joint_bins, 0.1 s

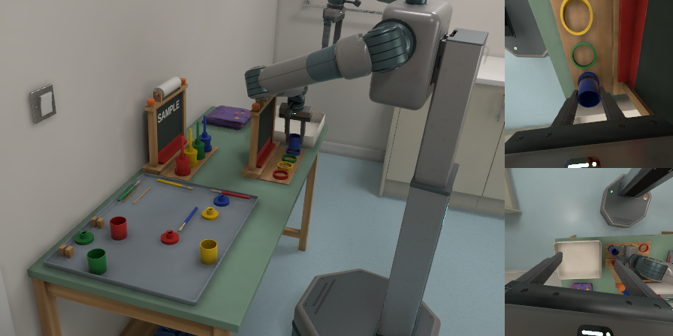R joints 105 75 -91 131 -79 97 -123, 423 -385 1190, 1 0 -100, 0 100 0, 128. L joints 66 -3 -106 86 62 -60 17, 471 -206 832, 4 -26 -97, 98 18 -1, 49. Torso joints 849. Base. Camera -208 1606 1671, 38 -80 -46, -89 -46 6

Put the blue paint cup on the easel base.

128 128 128 128 128 128 128 255 127 128 128 127 128 129 127 93 128 128 128 128
